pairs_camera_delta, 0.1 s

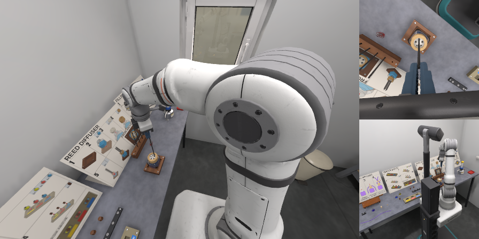R -152 73 566, -1 71 71, 46 63 -63, 4. Base. Camera 766, 0 -70 -71

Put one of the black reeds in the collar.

position x=+0 y=+12 z=+12 rotation rx=+0.0 ry=+0.0 rz=+0.1 grip=-4
